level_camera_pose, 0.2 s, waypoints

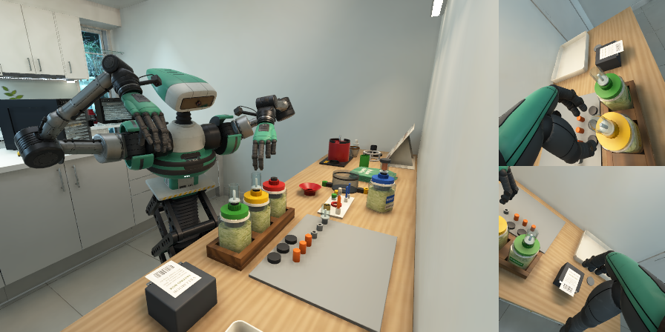R -259 125 672, -1 100 -1, 80 0 -60, 96, tips 15 -12 123, 21 106 124, 4 106 125, -13 107 122, -28 104 102. L 33 224 823, 0 100 -1, 14 1 99, 48, tips 14 -15 124, 24 -79 125, 6 -78 125, -10 -40 65, -21 -39 59. Base. Camera 491, 0 27 96, 100 1 0
R435531418499600499580500440096t500500500i500500500m500500500r500500500l500500500 L508556456500600499514501599048t500500500i500500500m500500500r500500500l500500500 B500500500

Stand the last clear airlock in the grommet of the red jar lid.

L519558458500600499505501600049l500500501
